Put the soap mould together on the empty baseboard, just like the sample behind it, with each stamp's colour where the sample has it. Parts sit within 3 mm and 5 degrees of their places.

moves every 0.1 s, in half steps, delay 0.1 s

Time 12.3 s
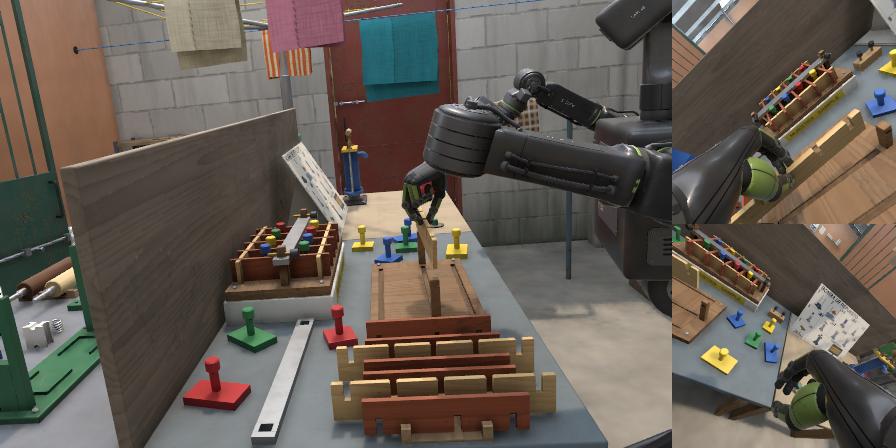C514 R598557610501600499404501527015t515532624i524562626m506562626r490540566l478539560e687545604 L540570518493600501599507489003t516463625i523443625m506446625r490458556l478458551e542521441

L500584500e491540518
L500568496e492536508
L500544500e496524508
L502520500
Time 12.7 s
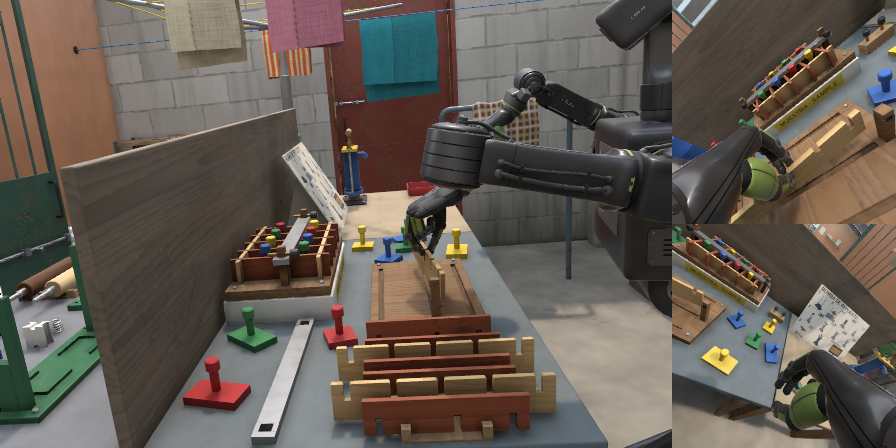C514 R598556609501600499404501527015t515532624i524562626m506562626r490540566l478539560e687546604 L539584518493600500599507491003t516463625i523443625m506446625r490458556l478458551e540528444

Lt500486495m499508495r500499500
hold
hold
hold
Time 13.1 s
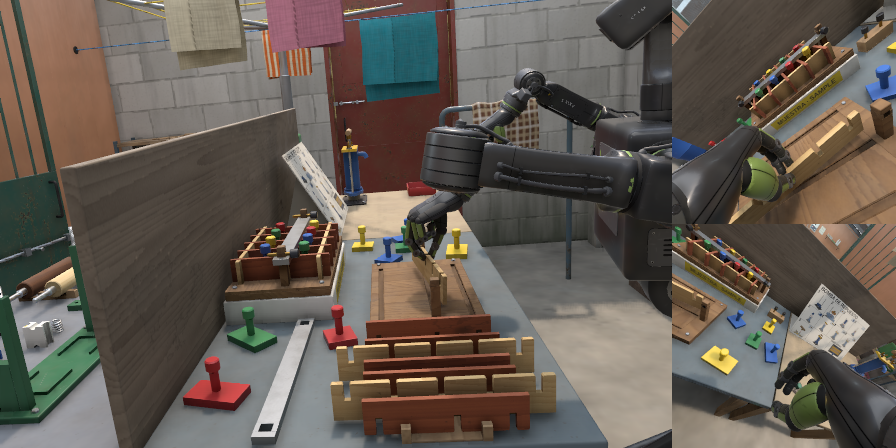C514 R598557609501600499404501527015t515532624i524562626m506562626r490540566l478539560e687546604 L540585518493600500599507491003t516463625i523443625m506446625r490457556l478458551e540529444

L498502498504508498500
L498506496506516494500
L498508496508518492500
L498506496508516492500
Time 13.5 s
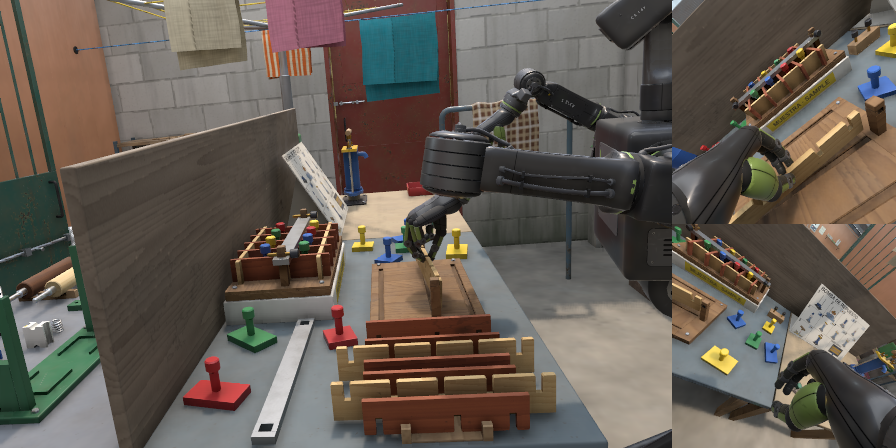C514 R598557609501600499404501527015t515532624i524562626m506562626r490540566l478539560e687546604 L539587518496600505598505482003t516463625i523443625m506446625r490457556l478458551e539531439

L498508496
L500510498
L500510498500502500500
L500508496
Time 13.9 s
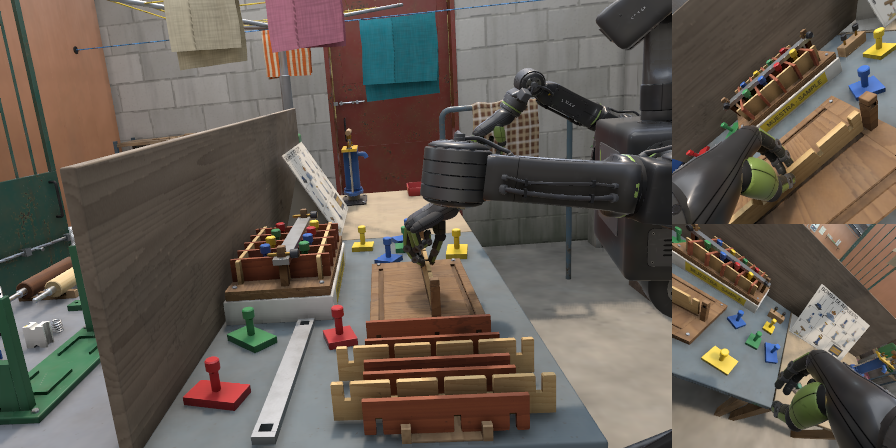C514 R598557609501600499404501527015t515532624i524562626m506562626r490540566l478539560e687546604 L539589518499600507598503478003t516463625i523443625m506446625r490457556l478458551e539533437

L498504494
L500502494498498500500
L500504496
L500506498496500500500t499486495
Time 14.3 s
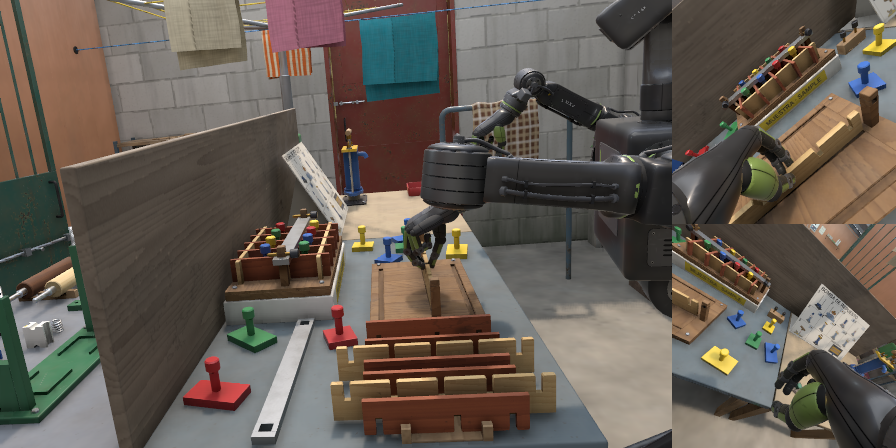C514 R598557609501600499404501527015t515532624i524562626m506562626r490540566l478539560e687546604 L539590517498600506598503478003t516463625i523443625m506446625r490457556l478458551e538533437

L500506500
L500504500498500500500
L500502500498500500500
L500502498
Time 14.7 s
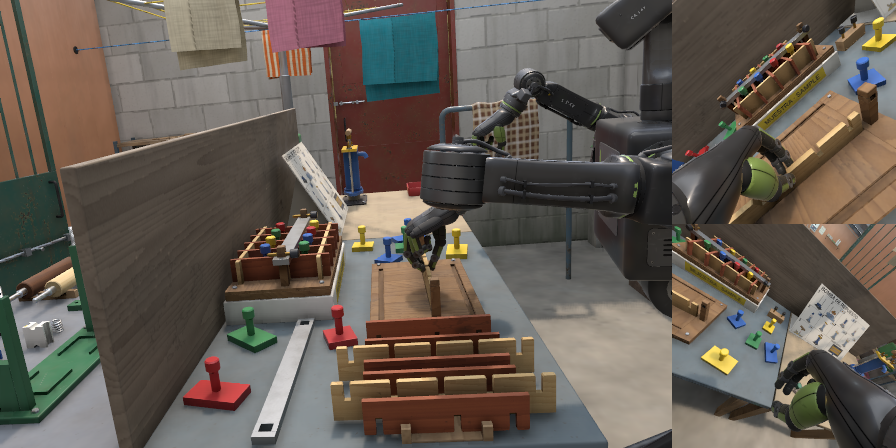C514 R598557609501600499404501527015t515532624i524562626m506562626r490540566l478539560e687546604 L539591518499600503598502478003t515463625i523443625m506446625r490457556l478458551e539534438

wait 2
Lt499489496i500505498m500506497
Lt500496499i500502500m500502499
Lt500501500i500499500m500499500
Lt500503500i500497500m500497500
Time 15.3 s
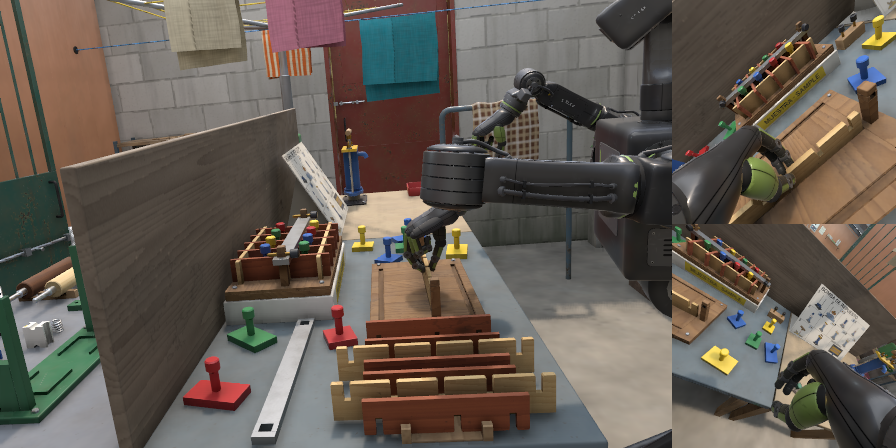C514 R598557609501600499404501527015t515532624i524562626m506562626r490540566l478539560e687546604 L539592517499600503598502478003t515463625i524443625m506446625r490457556l478458551e539534438

Lt500505500i500495500m500495500
hold
Lt500503500i500498500m500496500r500502503l500501503
Lr500503504
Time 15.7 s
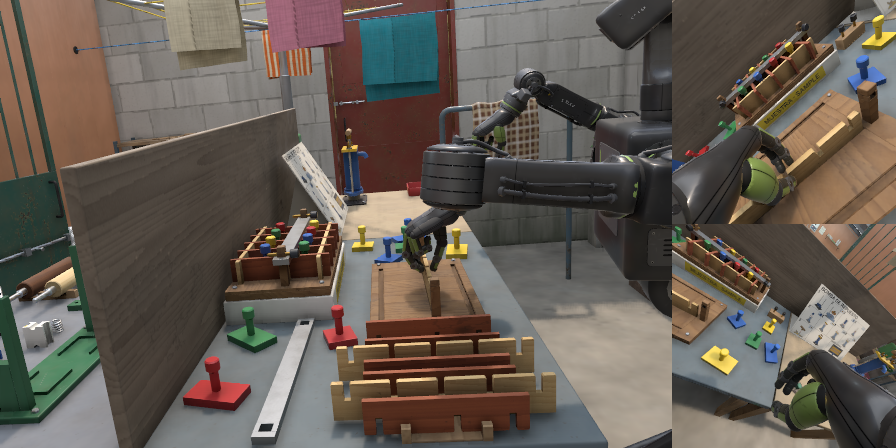C514 R598557609501600499404501527015t515532624i524562626m506562626r490540566l478539560e687546604 L539592517499600503598502478013t515468625i524439625m506441625r490457557l478459551e539534438

Lm500498501r500502506l501502506
Lr500500504
Lr500500503l500500503
Lr500500502l500500502
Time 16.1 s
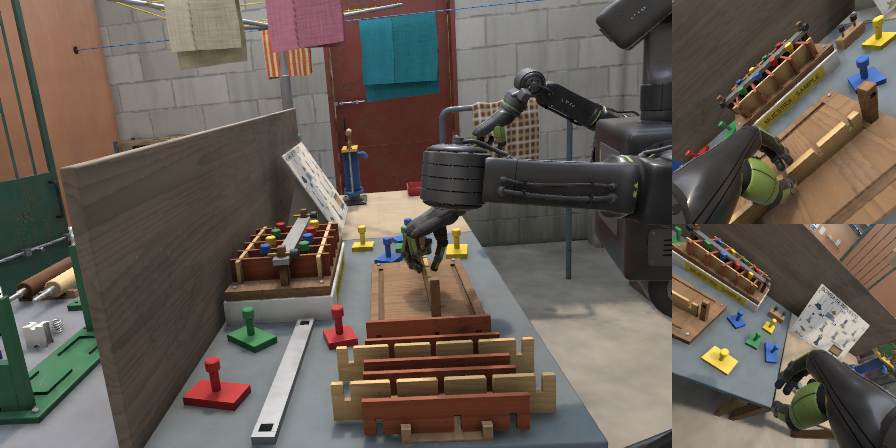C514 R598557609501600499404501527015t515532624i524562626m506562626r490540566l478539560e687546604 L539592517499600503598502478015t515468625i524439625m506439625r490459562l479461557e539534438

L500494500r500500502l500500502
L500476498r500500502
L500452492500502502500r500500502
L497434470500514502500e506458456
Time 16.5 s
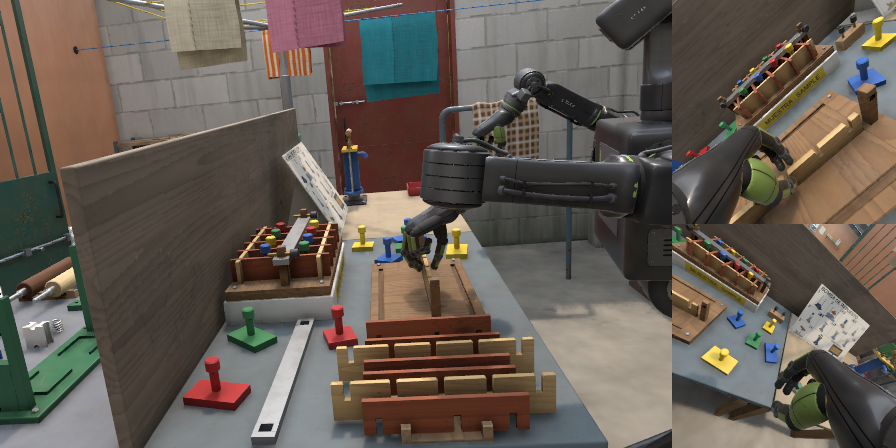C514 R598557609501600499404501527015t515532624i524562626m506562626r490540566l478539560e687546604 L539588517498600503598502478015t515468625i524439625m506439626r490460565l478461559e539531437

L492426444500528500500
L489444412500544500500
L486472387500554502500
L484490377500558502500
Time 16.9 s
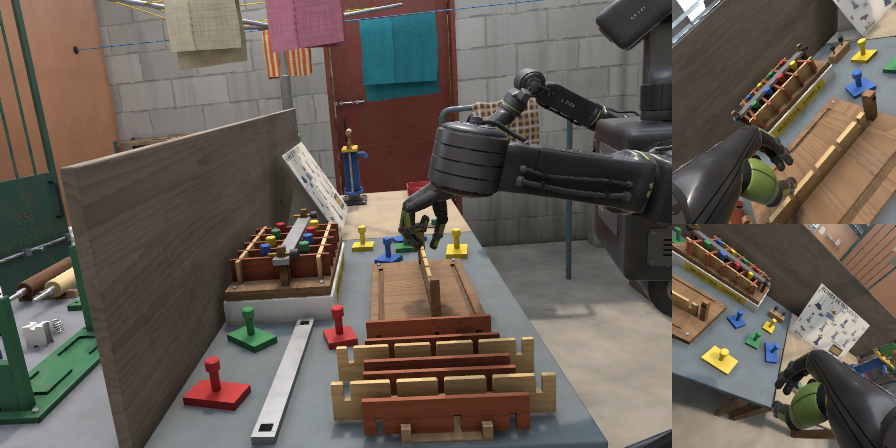C514 R598557609501600499404501527015t515532624i524562626m506562626r490540566l478539560e687546604 L538576503498600503589504454015t515468625i524439625m506439626r490460566l478461559e542528410

L486496379500560500500
L486498383500560500500e585532351
L486500387500558502500
L484500389502556502500
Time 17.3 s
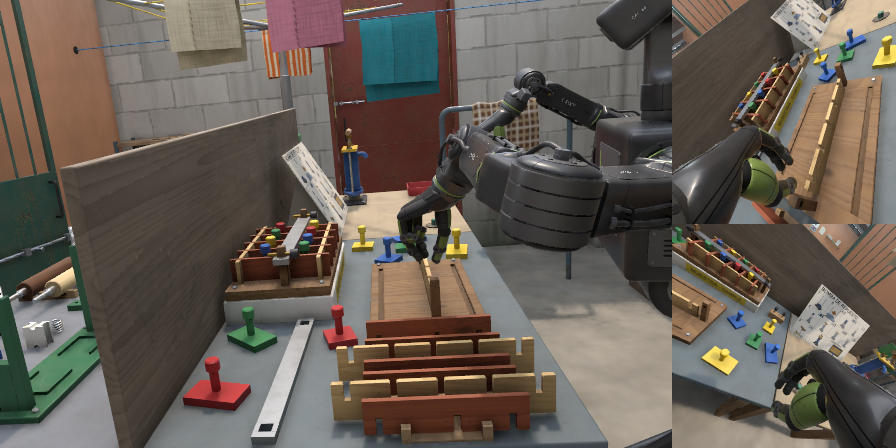C514 R598556609501600499404501527015t515532624i524562626m506562626r490540566l478539560e687545604 L534575477498600504561505421015t515468625i524439625m506439626r490460566l478461559e559536377

L484500387502554502500
L484500387500556502500
L484504387500558500500
L484516393500554500500
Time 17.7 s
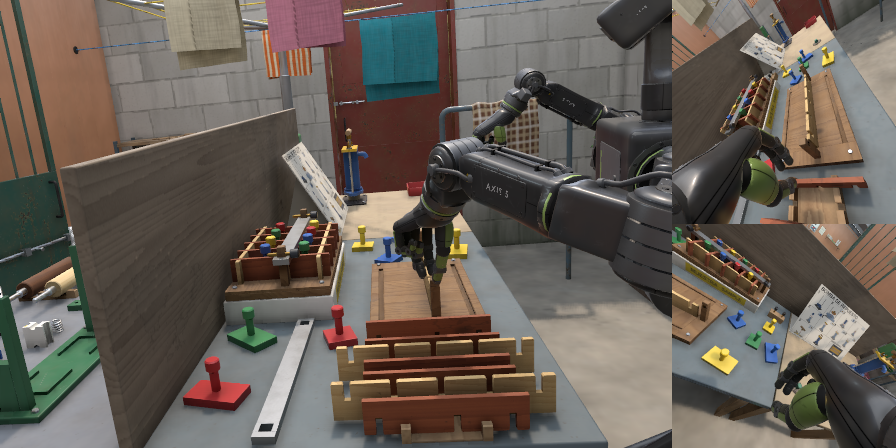C514 R599556609501600499404501527015t515532624i524562626m506562626r490540566l478539560e687545604 L531575453498600506524507403015t515468625i524439625m506439626r490460566l478461559e576542363

L485534405500548500500
L491546430500538500500
L495548462498522500500
L499536486498508500500
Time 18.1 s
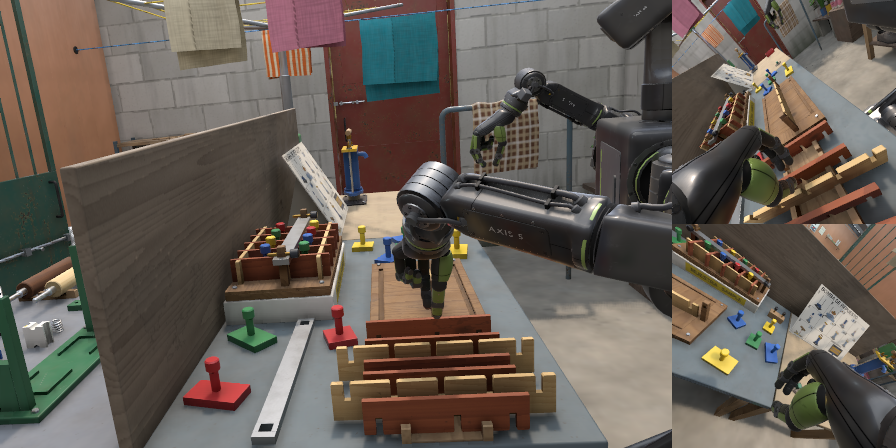C514 R599556609501600499404501527015t515532624i524562626m506562626r490540566l478539560e687545604 L529582435500600508493508401015t515468625i524439625m506439626r490460566l478461559e580544360

hold
L498502500
hold
hold
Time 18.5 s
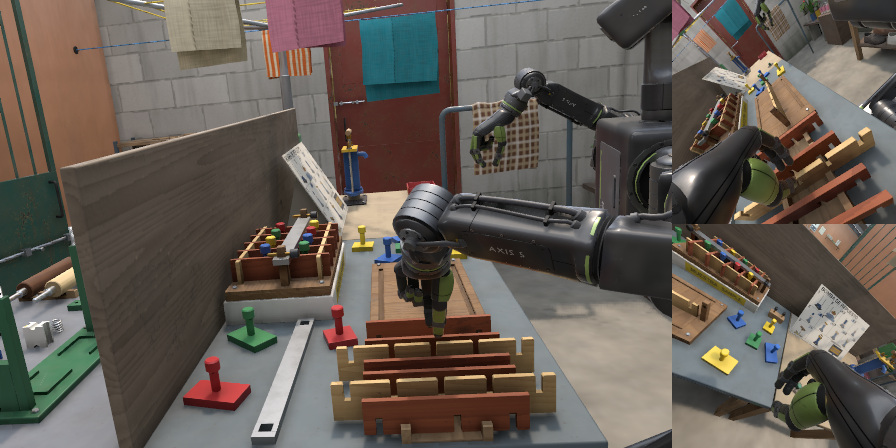C514 R599556609501600499404501527015t515532624i524562626m506562626r490540566l478539560e687545604 L529586435500600507491507401015t515468625i524439625m506439626r490460566l478461559e580545360

L498518500
L498534502500500498500
L498536502
L498530500
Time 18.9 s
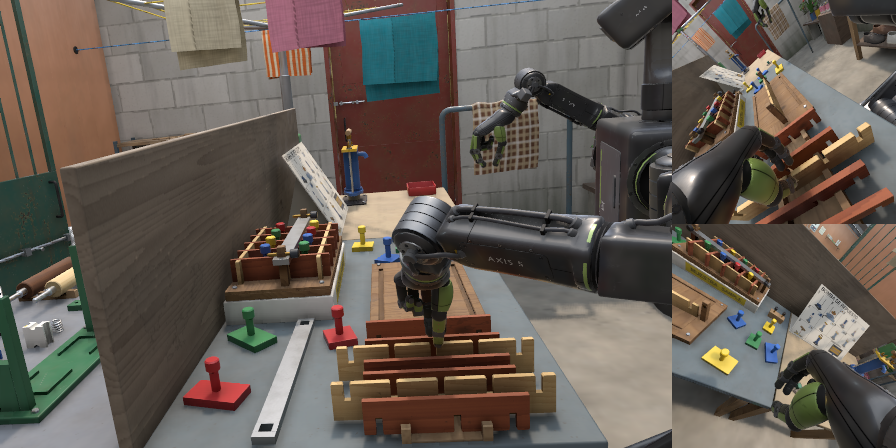C514 R598556609501600499404501527015t515532624i524562626m506562626r490540566l478539560e687545604 L528591435500600507491507401015t515468625i524439625m506439626r490460566l478461559e580546360

L500518500
hold
L500500500
hold
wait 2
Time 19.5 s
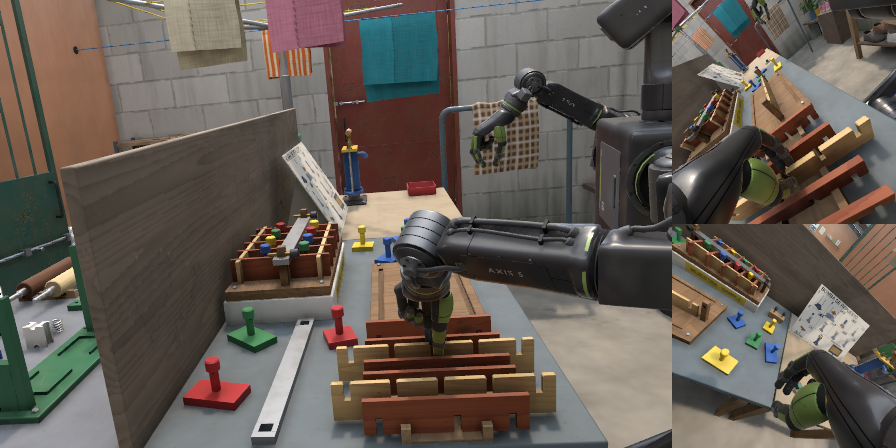C514 R598556609501600499404501527015t515532624i524562626m506562626r490540566l478539560e687545604 L529594435500600507491507401015t515468625i524439625m506439626r490460566l478461559e580546360

Lt500494500i500504500m500505500
hold
Lt500494500i500504500m500506500
Lt500495500i500505500m500506500
Lt500500499m500501499
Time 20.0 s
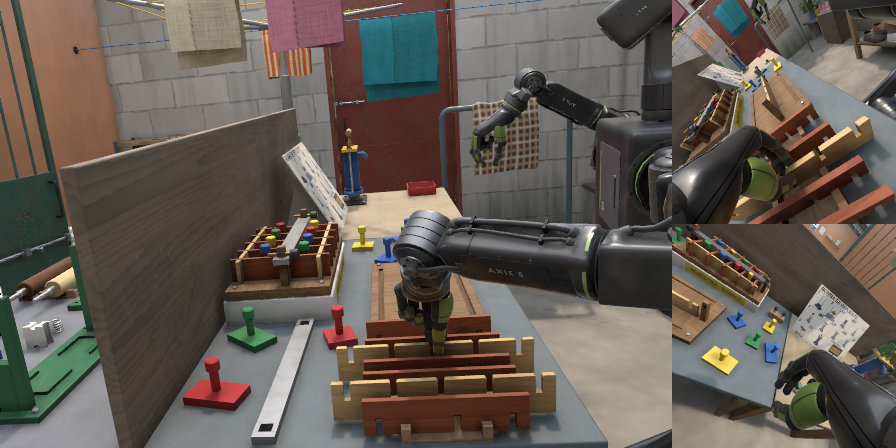C514 R599556609501600499404501527015t515532624i524562626m506562626r490540566l478539560e687545604 L529594435500600507491507401005t515464625i524443625m506444626r490460566l478461559e580546360

Lt500497499i500501500m500502499
Lt501491497i499501499m500504498r500500499
Lt501485495i499503498m500506497r500500497l501500498
Lt501483494i498506497m500508496
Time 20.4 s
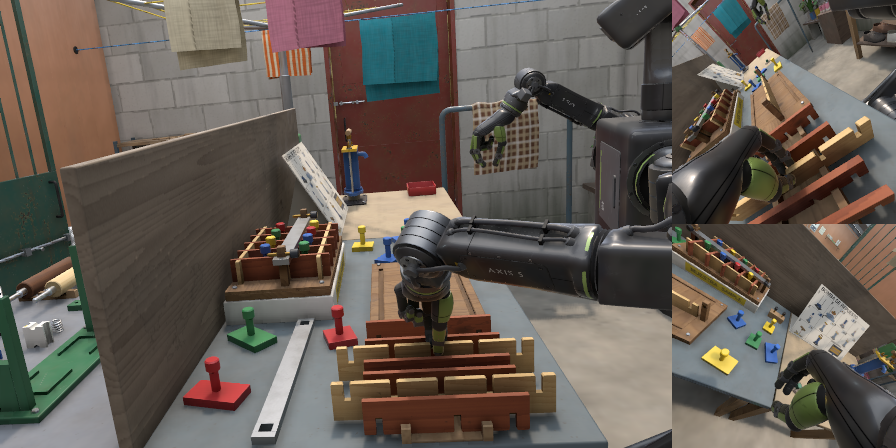C514 R599556609501600499404501527015t515532624i524562626m506562626r490540566l478539560e687545604 L529594435500600507491507401004t515463624i524443625m506444626r490460565l478461559e580546360

Lr500500497l501499497
Lr500500497
Lt502486495i499507498l500500498
L498486500r500500497l500500498
L498464500
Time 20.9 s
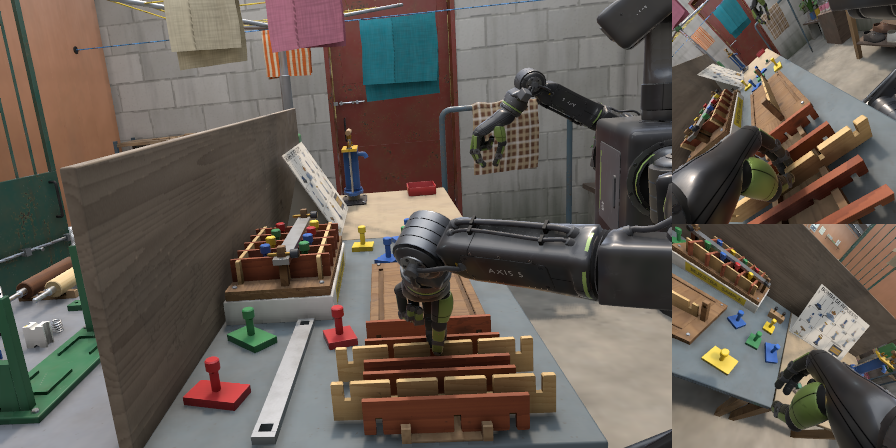C514 R598556609501600499404501527015t515532624i524562626m506562626r490540566l478539560e687545604 L528593435501600507491507401003t514462624i523443625m507445625r490460561l479460555e580546360

L500436502r500499497l500499498
L502412506500498500500
L505400520500490500500t503485495r500499498l500499498e494478506
L513396540500476500500e490476508
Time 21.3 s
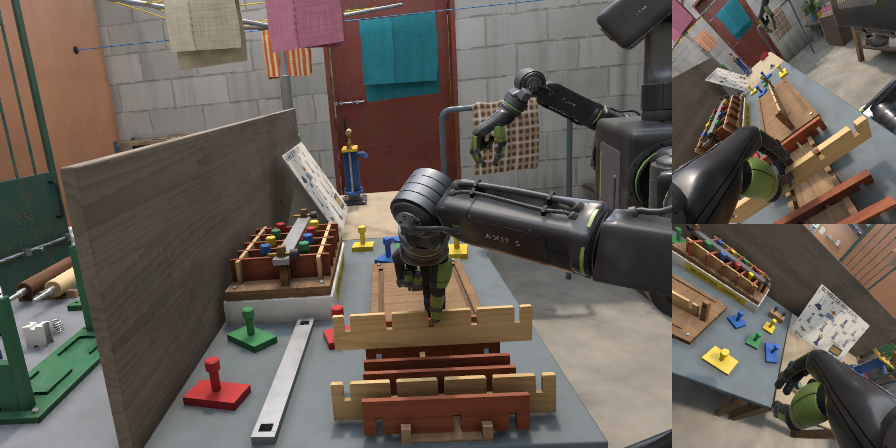C514 R598556609501600499404501527015t515532624i524562626m506562626r490540566l478539560e687545604 L529575437500600507495507400002t515462624i523444625m507445625r490459558l478459553e579543361

L522416567500462498500e486478509
L531448593500448498500r500499499l500499499e480478513
L536474605500442500500e467476523
L536490603500442500500e455474532
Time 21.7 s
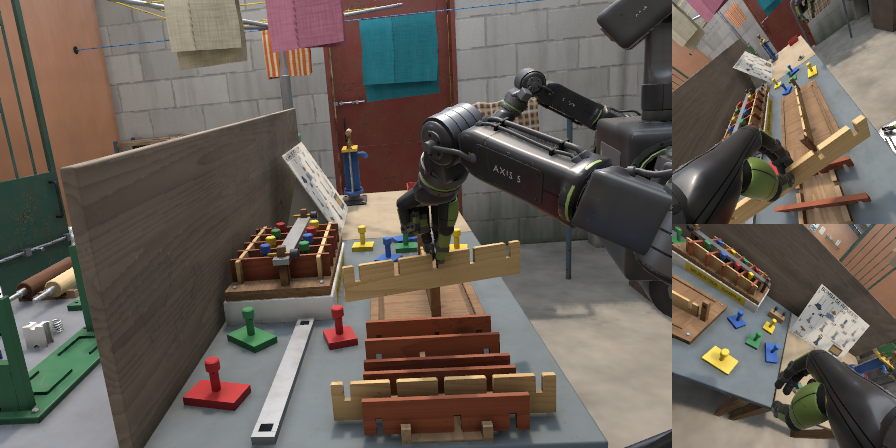C514 R599556609501600499404501527015t515532624i524562626m506562626r490540566l478539560e687545604 L536563455498600506529506405002t515462624i523443625m507445625r490458557l478458551e574538364

L534496601502444500500e440464550
L534498601502444500500
L534500601502442500500
L534500605502440498500
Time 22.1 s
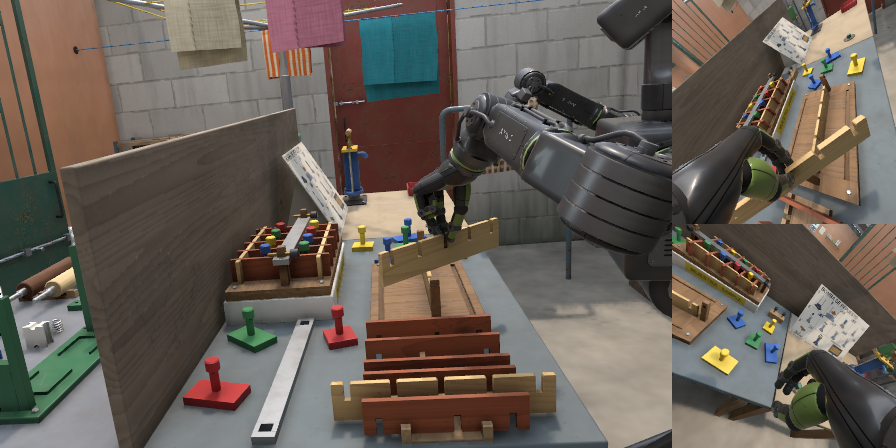C514 R598556609501600499404501527015t515532624i524562626m506562626r490540566l478539560e687546604 L543563477495600505566507425002t515462624i523443625m507445625r490458556l478458551e558528380

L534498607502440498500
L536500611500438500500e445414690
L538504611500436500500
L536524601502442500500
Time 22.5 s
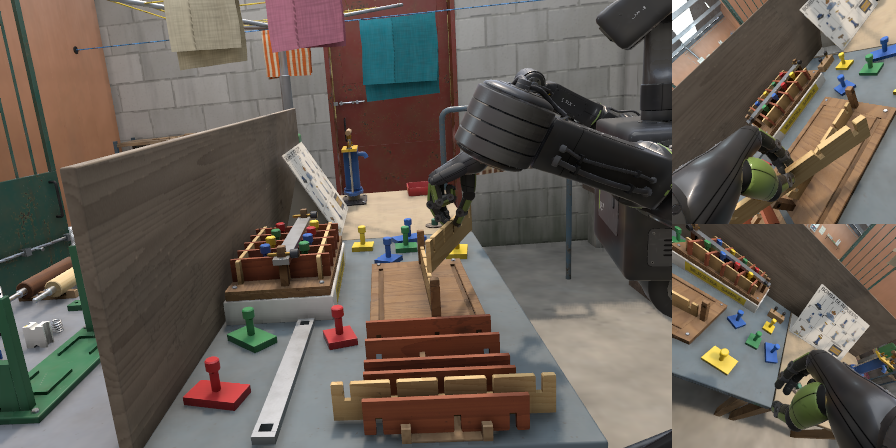C514 R598557609501600499404501527015t515532624i524562626m506562626r490540566l478539560e687546604 L551563501494600503592506462002t515462624i523443625m507445625r490458556l478458551e546511419

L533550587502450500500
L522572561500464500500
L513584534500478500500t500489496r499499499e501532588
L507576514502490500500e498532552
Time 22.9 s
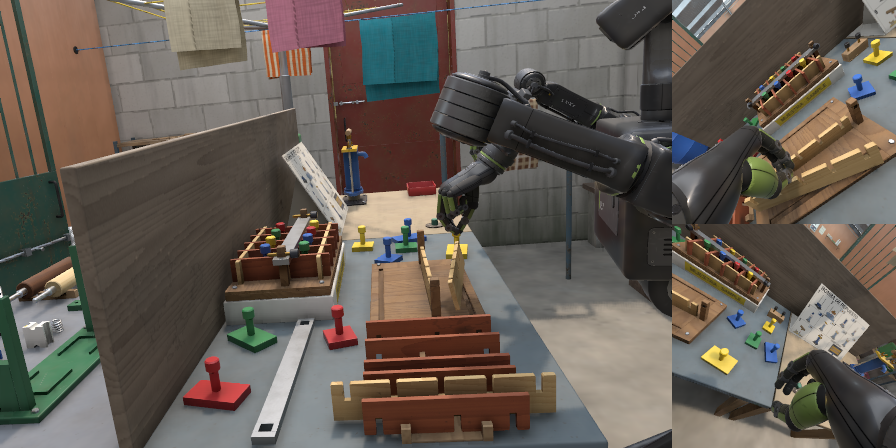C514 R598557609501600499404501527015t515532624i524562626m506562626r490540566l478539560e687546604 L557580516494600501599506490000t516455622i523446625m507449624r490457556l478458551e546514448

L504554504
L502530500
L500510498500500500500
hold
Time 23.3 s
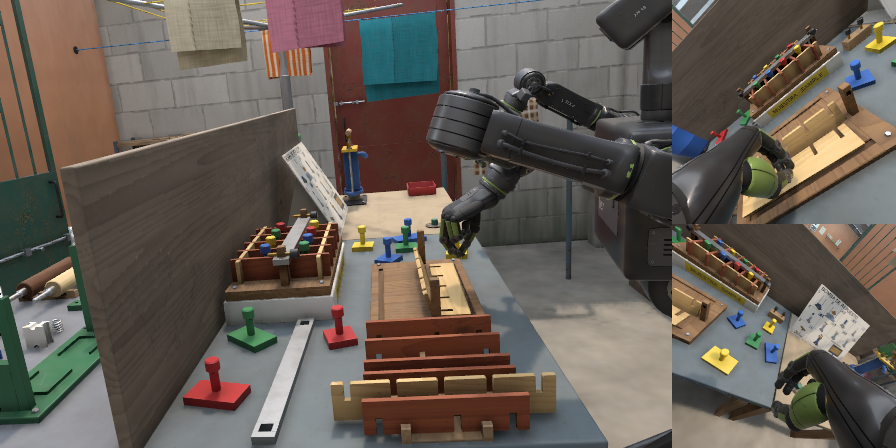C514 R598556609501600499404501527015t515532624i524562626m506562626r490540566l478539560e687545604 L557586516494600501599506491000t516455622i523446625m507449624r490457556l478458551e545518451

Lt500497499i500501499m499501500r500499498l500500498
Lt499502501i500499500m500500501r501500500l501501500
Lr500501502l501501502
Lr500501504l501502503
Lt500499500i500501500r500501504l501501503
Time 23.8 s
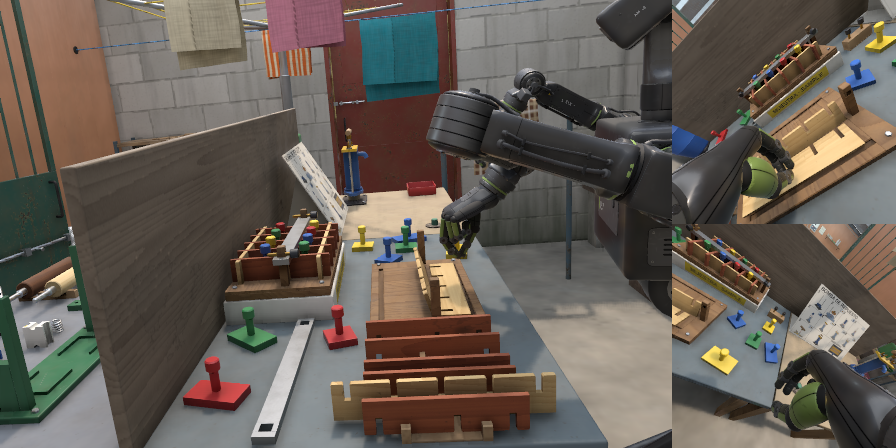C514 R598557609501600499404501527015t515532624i524562626m506562626r490540566l478539560e687545604 L557586516494600501599506491000t516458624i523445625m507448625r490458558l478459553e545518451

hold
Lt500498499
Li500501500l500500501
hold
L500500496t499501500i500499500m500499500r500500501
L500504494t499513502i501489502m500488502r500500502l500500502
L502508494t499528503i501476502m501472502r500501505l500500503
